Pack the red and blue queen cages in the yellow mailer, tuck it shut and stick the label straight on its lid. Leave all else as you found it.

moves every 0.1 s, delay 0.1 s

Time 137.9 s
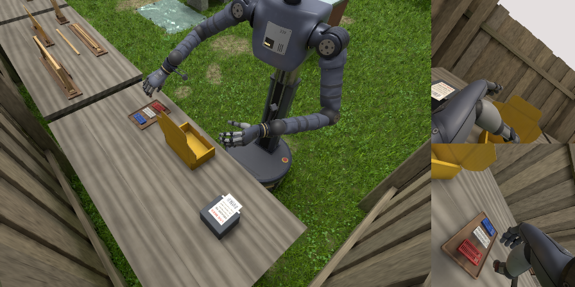C552 R424724508466593516437490423040t515519624i521575625m504574625r488575622l473577609e481688596 L515692420405511530532530590096t515512623i521394624m504394625r487393622l472396602e639712460

R510508490500502493500
R507505493500501495500
hold
R501501499
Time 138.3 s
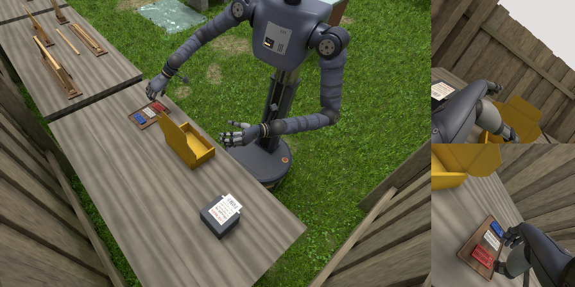C552 R427727505474595516435495425040t515519624i521575625m504574625r488575622l473577609e481690592 L515692420405511530532530590096t515512623i521394624m504394625r487393622l472396602e639712460

hold
hold
R499508501
R497519502
R495529503
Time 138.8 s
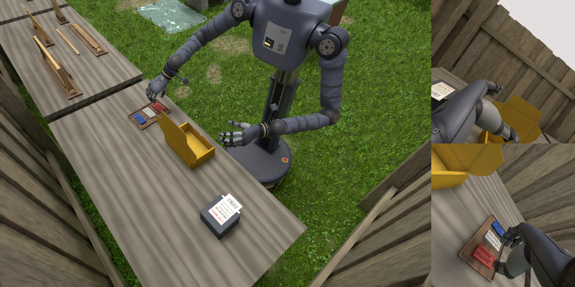C552 R427731505474595516435495424040t515519624i521575625m504574625r488575622l473577609e482692592 L515692420405511530532530590096t515512623i521394624m504394625r487393622l472396602e639712460

R494534504
R494531504
R494525503
R495516502
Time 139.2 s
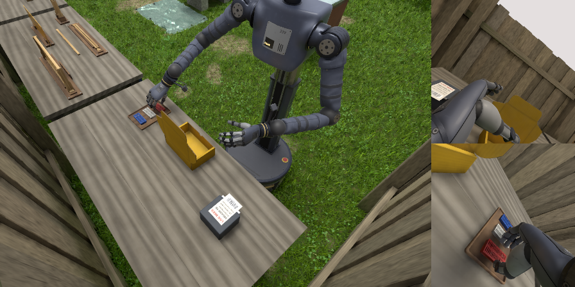C552 R424744507474595516435495424040t515519624i521575625m504574625r488575622l473577609e485695591 L515692421405511530532530590096t515512623i521394624m504394625r487393622l472396602e639712460

R498509502
R499504501
hold
hold
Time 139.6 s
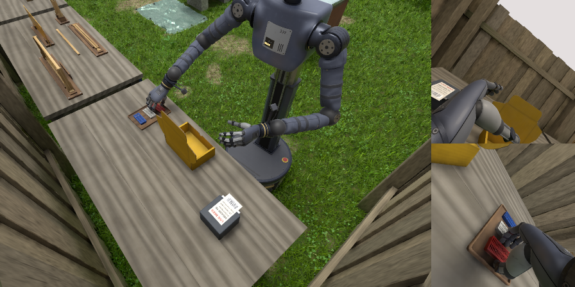C552 R423747507474595516435494424040t515519624i521575625m504574625r488575622l473577609e486695591 L515692421405511530532530590096t515512623i521394624m504394625r487393622l472396602e639712460

hold
Rt500504500i500496500m500495500r500495500l500496500
hold
Ri500496500m500495500r500495500l500495500
Rt500503500i500496500m500496500r500495500l500495500
Rt500498501m500501500
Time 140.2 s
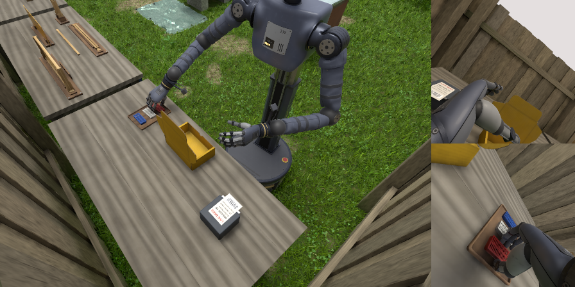C552 R423747507474595516435494424033t515522624i521570625m504570625r488570622l472572609e486695591 L515692421405511530532530590096t515512623i521394624m504394625r487393622l472396602e639712460

Rt500499500i500499500m500499499r500497500l500497500
Rt501505499m500498499r500497500l500497500
Rt501512498i500497499m500496499
Rt501515497i500495499m500496499
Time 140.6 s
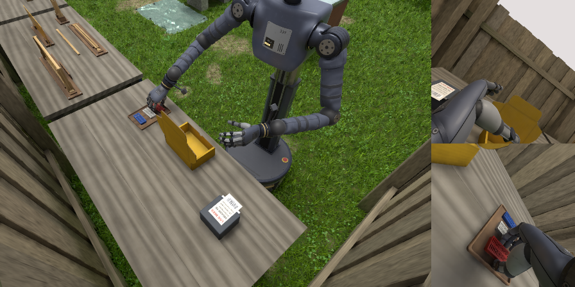C552 R423747507474595516435494424032t515522624i521569625m504569625r488565622l472568609e486695591 L515692420405511530532530590096t515512623i521394624m504394625r487393622l472396602e639712460

Ri500494499m500495499
R501496499i500493499m500494499r500499500l500498500
R503489498i500492498
R507479494500496500500
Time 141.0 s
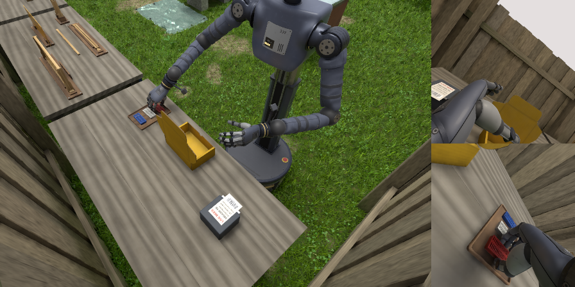C552 R423746507474595516435495424030t515524624i521569625m504569626r488564622l472566609e485695591 L515692420405511530532530590096t515512623i521394624m504394625r487393622l472396602e639712460

R513470489500487500500
R518465482500476500500
R522464476500466499500
R526468471500460499500
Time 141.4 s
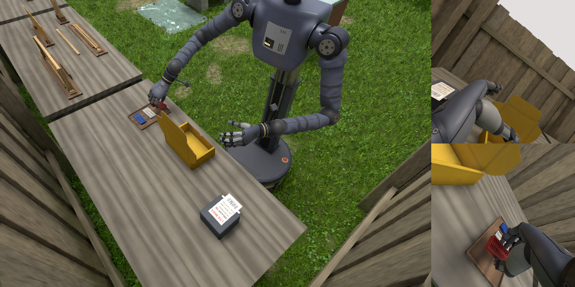C552 R430733501470595509456495410030t515524624i521569625m504569626r488564622l472565609e478686595 L515692421405511530532530590096t515512623i521394624m504394625r487393622l472396602e639712460

R528475468500456500500
R529482466499457500500
R529488464499461499500
R530494460499467499500
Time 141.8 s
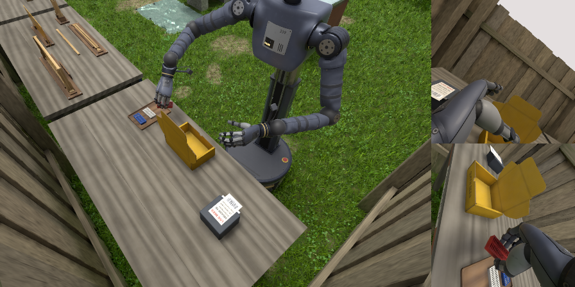C552 R442723486471595490518495402030t515524624i521569625m504569626r488564622l472565609e470679589 L515692421405511530532530590096t515512623i521394624m504394625r487393622l472396602e639712460

R532498456499475499500
R534500453500482499500
R536502451500488500500
R536503451500490500500
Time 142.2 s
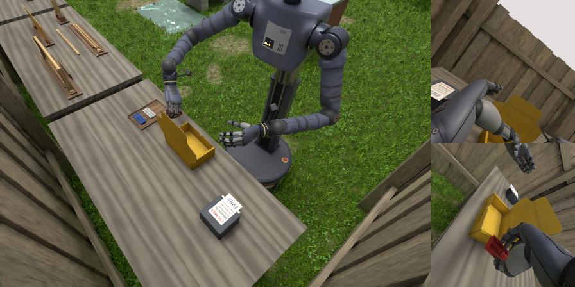C552 R456722466477595481550495414030t515524624i521569625m504569626r488564622l472565609e470684569 L515692421405511530532530590096t515512623i521394624m504394625r487393622l472396602e639712461

R536503451500491500500
R536505451499491500500
R535508451499492500500
R529513458500493500500
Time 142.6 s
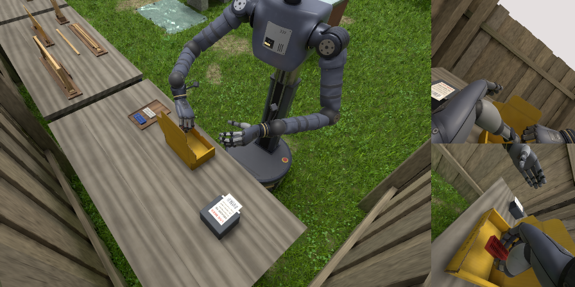C552 R472725445480595477562494422030t515524624i521569625m504569626r488564622l472565609e475688547 L515692420405511530532530590096t515512623i521394624m504394625r487393622l472396602e639712461

R520519471500496500500
R511520484
R504516493
R501510498499500500500i499493499m501493498
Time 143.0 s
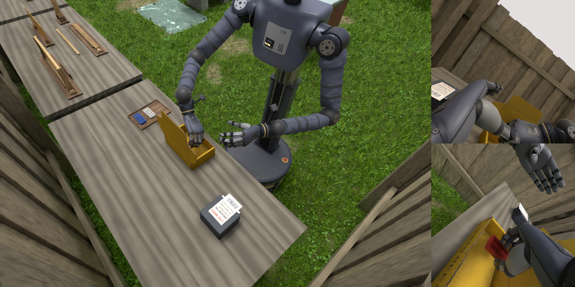C552 R480732433481595477566495425030t515524624i521569625m504569626r488564622l472565609e479690538 L515692420405511530532530590096t515512623i521394624m504394625r487393622l472396602e639712461

hold
R500501500
hold
R500500500
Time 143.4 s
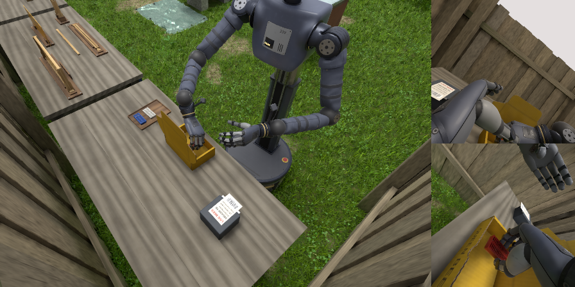C552 R480734433481595476566494425030t515524624i521569625m504569626r488564622l472565609e480691538 L515692420405511530532530590096t515512623i521394624m504394625r487393622l472396602e639712460

R499503499
R498509498
R497516498
R497521498
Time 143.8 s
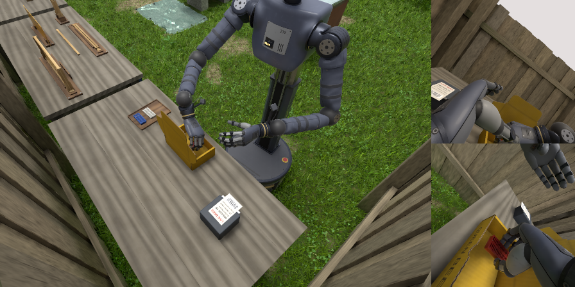C552 R480737432481595476566494425030t515524624i521569625m504569626r488564622l472565609e481691537 L515692421405511530532530590096t515512623i521394624m504394625r487393622l472396602e639712460

R497522498
R498519498
R499514499
R500508499
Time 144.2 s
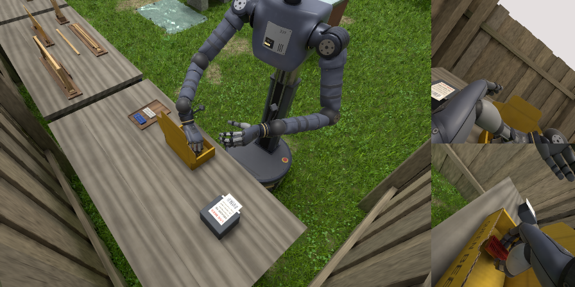C552 R478746431481595476566494425030t515524624i521569625m504569626r488564622l472565609e484693536 L515692420405511530532530590096t515512623i521394624m504394625r487393622l472396602e639712460

R500504500
hold
hold
Rt500510498i500495499m500495498
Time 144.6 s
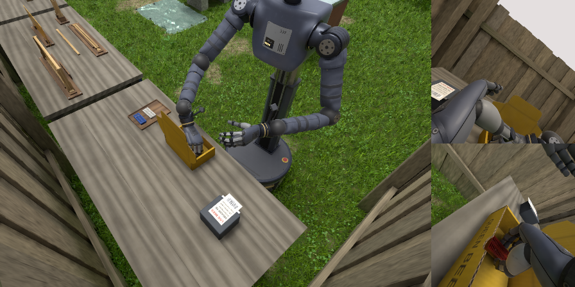C552 R479747431481595476566494425033t515522624i521570626m504570626r488564622l472566609e484693535 L515692421405511530532530590096t515512623i521394624m504394625r487393622l472396602e639712460

Rt500503500i500498500m500498500
Rt500499500i500501500m500501500r500501500l500501500
Rt500498500i500502500m500502500r500503500l500503500
Rt500497500i500503500m500503500r500504500l500504500
Rt500497500i500503500m500503500r500504500l500504500
Rt500496500i500503500
hold
Rt501497500m500501500
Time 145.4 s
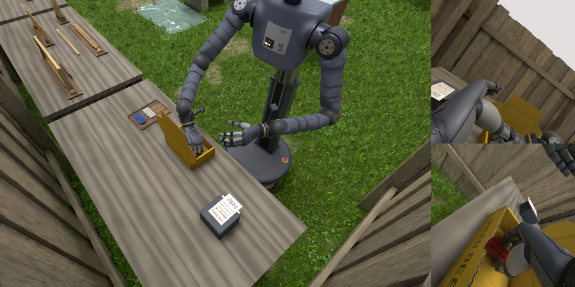C552 R478747431481595476566494425038t515520624i521574626m504573626r488568622l472570609e484693535 L515692420405511530532530590096t515512623i521394624m504394625r487393622l472396602e639712460

Rt501497500
R500499500
R502490501
R503479503t501500500m500501500r500502500l500502500
R503464507t500502501r500506500l500507500
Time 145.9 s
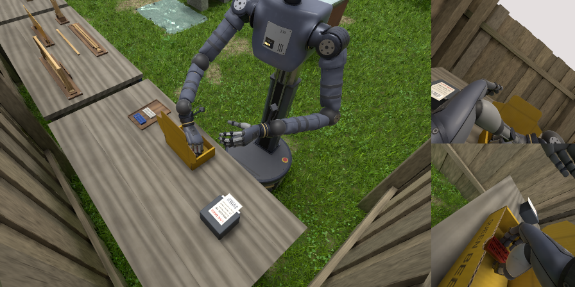C552 R479744431481595476566494425042t516517624i521574626m504574626r488569622l472570609e483693537 L515692420405511530532530590096t515512623i521394624m504394625r487393622l472396602e639712460

R502455511r500506500
R495459518500502500500t499502500
R484469526500506500500
R471481536500510500500
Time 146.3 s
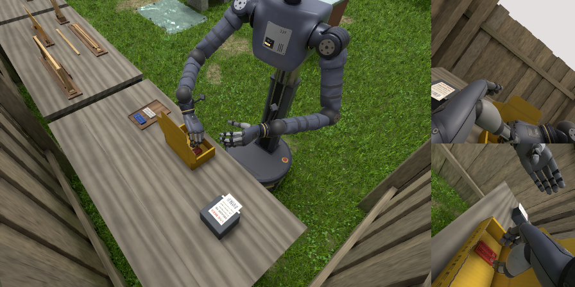C552 R478727438480595476564494423040t515519625i521574626m504575626r488575622l472577609e476689546 L515692420405511530532530590096t515512623i521394624m504394625r487393622l472396602e639712460

R462490545501513500500m500500499
R459495548500515500500
R460496546500515500500
R461497545500515500500
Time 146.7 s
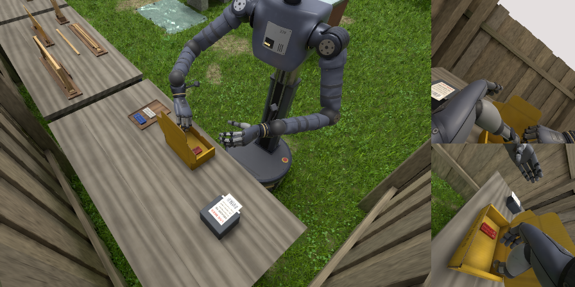C552 R461723457476595481547494412040t515519624i521574626m504574625r488575622l472577609e471687566 L515692421405511530532530590096t515512623i521394624m504394625r487393622l472396602e639712460

R460497542500516500500
R460499537501520500500
R459500530501525500500
R458502520500531501500
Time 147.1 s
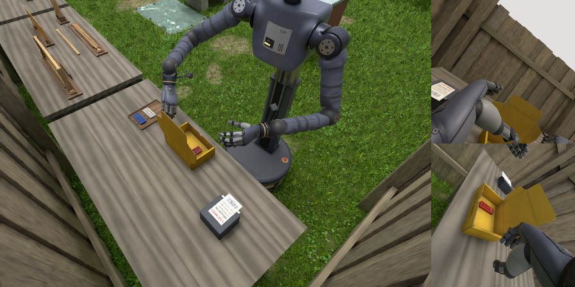C552 R443722475471595489521495402040t515519624i521574626m504574625r488575622l472577609e470683580 L515692421405511530532530590096t515512623i521394624m504394625r487393622l472396602e639712460

R456504511500537501500
R453507506501542501500
R451509504501544501500
R455513504500539501500
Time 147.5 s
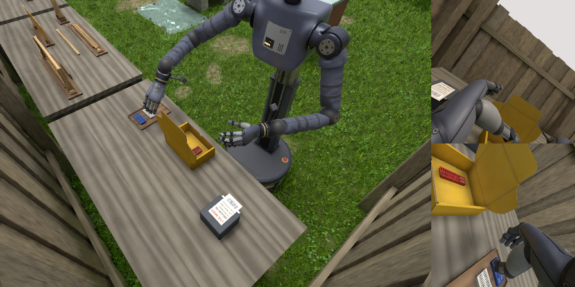C552 R423724481470595507464495407040t515519624i521574626m504574625r488575622l472577609e473688573 L515692421405511530532530590096t515512623i521394624m504394625r487393622l472396602e639712461

R461515503500531501500
R472513502501522501500
R482509501501514501500
R492505500500506501500
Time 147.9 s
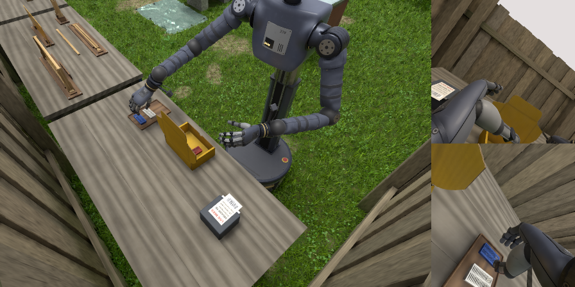C552 R408730483475595519429495430040t515519624i521574626m504574625r488575622l472577609e474690562 L515692420405511530532530590096t515512623i521394624m504394625r487393622l472396602e639712461

hold
hold
R498507502500501500500 Lt500496501i500504501m500504500r500504500l500503502
R495516503 Lt500489501i500512501m500512500r500512500l500509505
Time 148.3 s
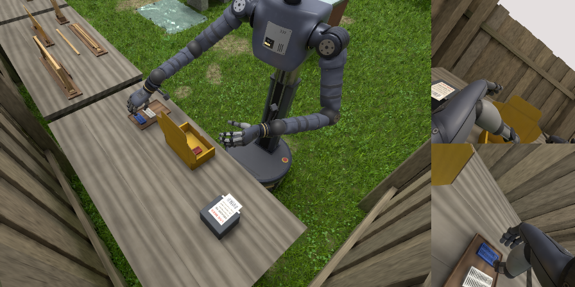C552 R407731483475595519427494432040t515519624i521574626m504574625r488575622l472577609e475691561 L515692421405511530532530590096t515512623i521395624m504394625r487393622l472396602e639712460

R493525505 Lt500489501i500513501m500512500r500512500
R492529506 Lt500487500i500511500m500512500r500512500l501509504
R493527506 Lt500489500i500511500m500512500r500512500l501510503
R494521504 Lt500488500i500511500m500512500r500512500l500510502
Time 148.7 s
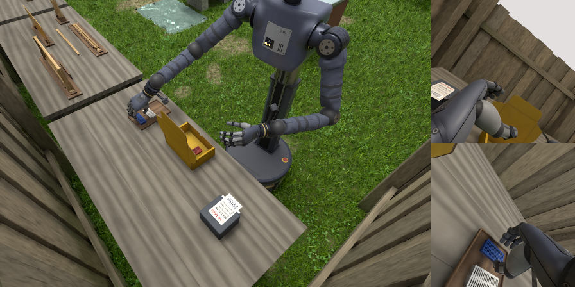C552 R404742485475595520426495433040t515519624i521574626m504574625r488575622l472577609e476692560 L515692420405511530532530590073t515497624i521410626m504409625r488408622l472406608e639712460

R496514503 Lt500487500i500511500m500512500r500512500l500512501
R498508502 Lt500489500i500510500m500511500r500510500l500510500
Lt500491499i500504499m500502499r500505500l500506500
Lt500501500i500503500m500502500r500503500l500502500
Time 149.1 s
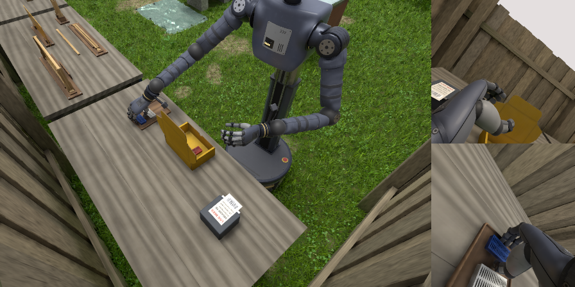C552 R402747486475595519426494433040t515520624i521574626m504574625r488575622l472577609e477693559 L515692421405511530532530590044t515483624i521424626m504424625r488423622l473421609e639712460

Lt500497500i500504500m500502500l500501500
Lt501484497i500511498m500507499
Rt500503501i500495500m500496501r500495500l500496500 Lt500496500i500502500m500501500r500501500
Rt500504500i500494499m500496500 Lt500503500i500497500m500500501
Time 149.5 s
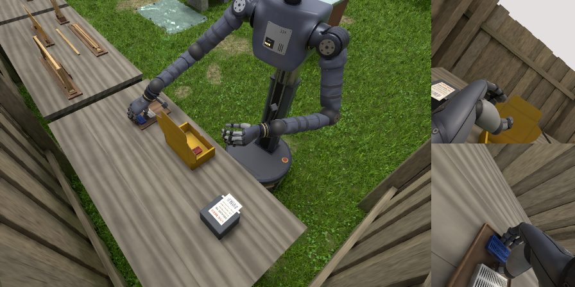C552 R402747486475595519426494433039t515520624i521574626m504574625r488575622l472577609e477693559 L515692421405511530532530590029t516473623i521431624m504427625r488424622l473423609e639712460

Rt500504500i500494500m500495500r500495500l500495500 Li500494501m500498501
Rt501505500i500496500m500495500r500496500l500495500
Rt501503500i500499500m500499500r500495500l500494500
Rt502508498i500497499
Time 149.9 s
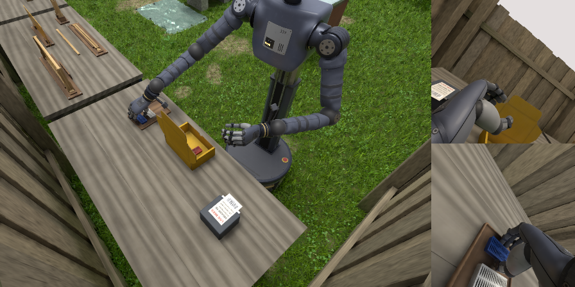C552 R402747486475595519426494433032t514521625i521569626m504569626r488568622l472570609e477693559 L515692421405511530532530590039t515480624i521426625m504425626r488425622l473423609e639712460

Rt502514497i500495499m500498499
Rt502515496i500494498
R500501500t502515497i500492498m500495498r500498500l500499500
R501495499i500491498
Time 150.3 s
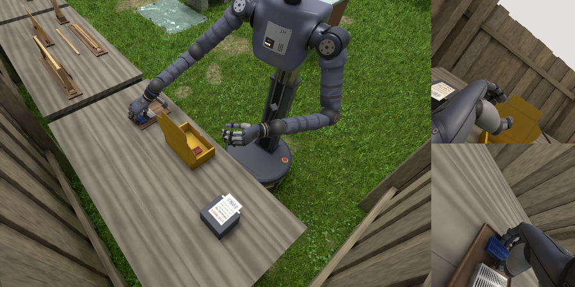C552 R402747487475595519426494433031t514524624i521569625m504570625r488565622l472567609e477693560 L515692421405511530532530590040t515480624i521426625m504425626r488425622l473423609e639712460

R504486497500499500500m500494498
R512475495500492500500t501509499i500493499m500496499
R521468494500483500500
R532465494500471500500t500510498
